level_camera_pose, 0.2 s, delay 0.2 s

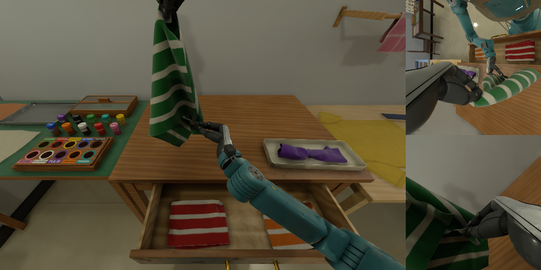R -17 299 371, -87 0 50, 50 0 87, 0, tips 15 42 126, 21 51 126, 6 49 127. L -69 11 371, -9 86 51, -79 -37 49, 0, tips 15 -47 124, 23 -52 126, 3 -44 124. Base. Head 0 42. Camera 1307, 0 67 74, 100 0 0
R496575343413500550550500587000t500500500i500500500m500500500 L483503343491586551421463549000t500500500i500500500m500500500 B500500500 E500500

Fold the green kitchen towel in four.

R497576342410505544544499590000t504535484i498477489m499488493 L480505341486583554438451561000t503473486i496521490m502507495
